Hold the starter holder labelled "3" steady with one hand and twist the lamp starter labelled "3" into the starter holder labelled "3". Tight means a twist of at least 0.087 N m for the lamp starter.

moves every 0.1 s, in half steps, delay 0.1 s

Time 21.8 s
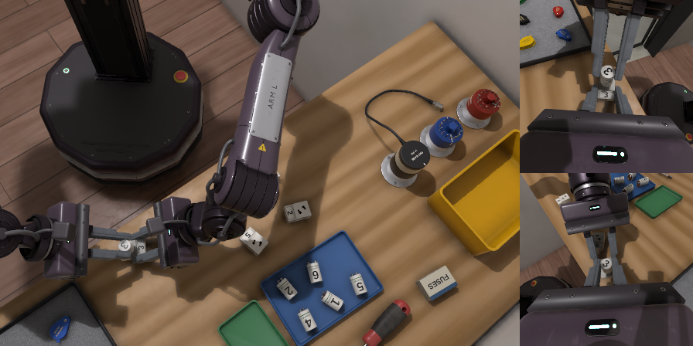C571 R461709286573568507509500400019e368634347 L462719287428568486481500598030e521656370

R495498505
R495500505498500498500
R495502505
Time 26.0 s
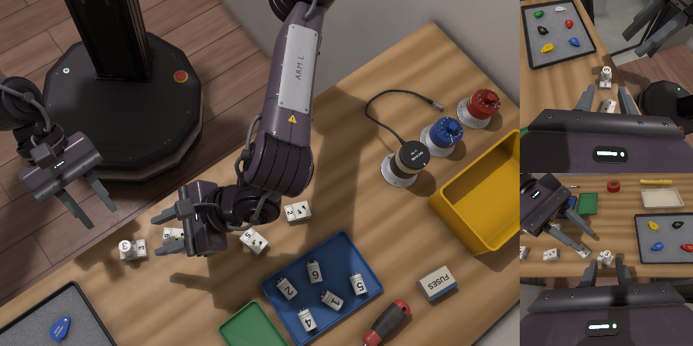C571 R451693297548567444425498434032e346622348 L475701290428568486481501598043e529644375

L506490503
hold
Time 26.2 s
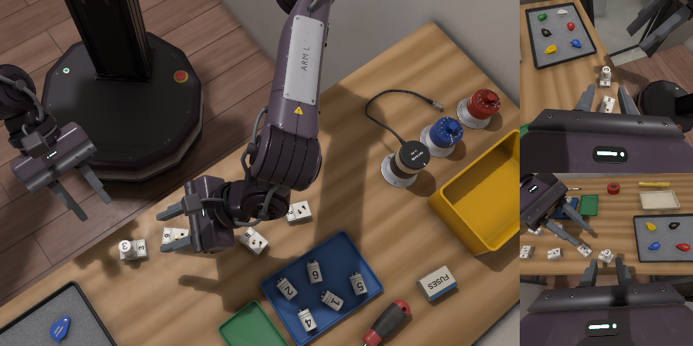C571 R450692297548567444425499434032e345621348 L476700290428568486481500598043e530643375

R498498502
hold
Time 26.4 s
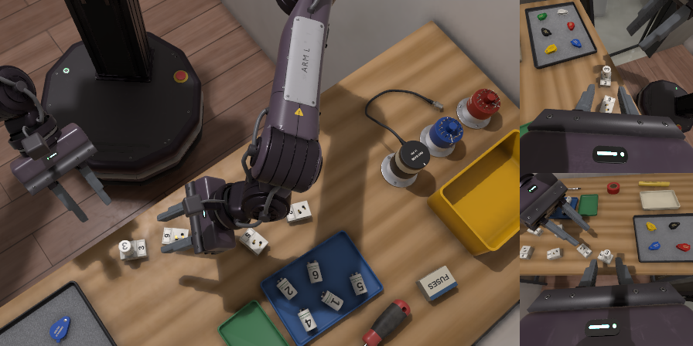C571 R450692297548568444425499434032e345621348 L476700290428568486481500598043e530643375

hold
L497498504
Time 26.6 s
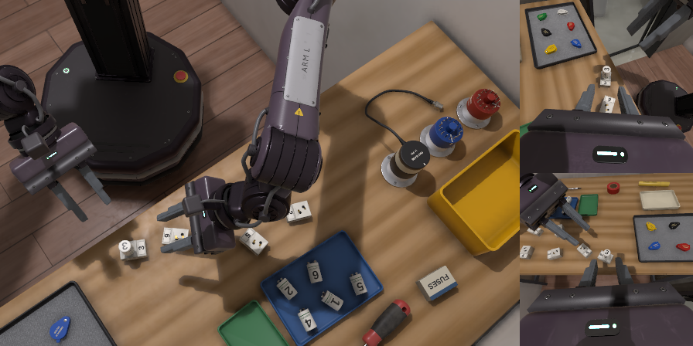C571 R450692297548568444425499434032e345621348 L476700290428568486481500598043e530643375

L497498504
hold
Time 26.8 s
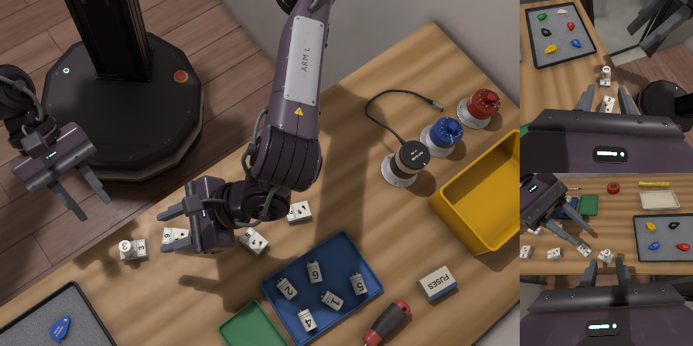C571 R450692297548568444425499434032e345621348 L476700290428568486481500598043e530643375

L497498504
hold
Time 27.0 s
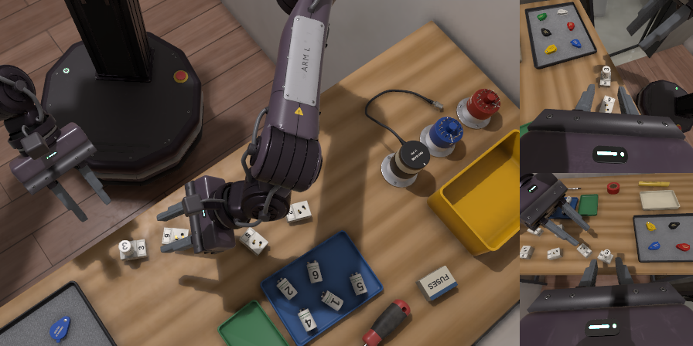C571 R450692297548568444425499434032e345621348 L476700290428568486481500598043e530643375

hold
hold
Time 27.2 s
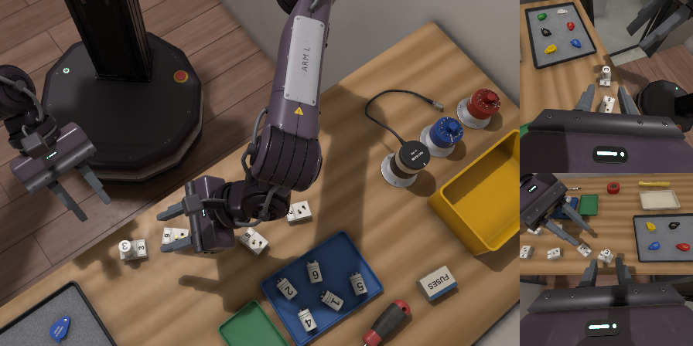C571 R450692297548568444425499434032e345621348 L476700290428568486481500598043e530643375

hold
hold
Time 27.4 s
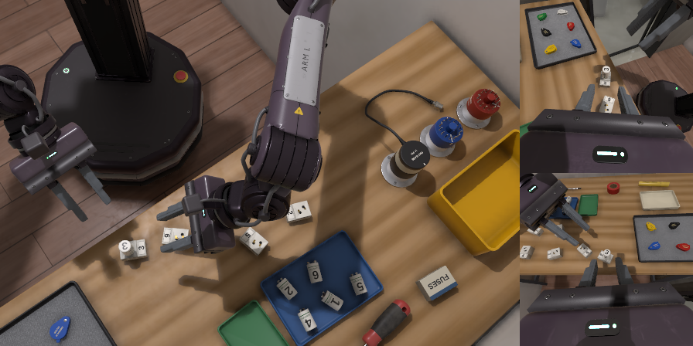C571 R450692297548568444425499434032e345621348 L476700290428568486481500598043e530643375

done
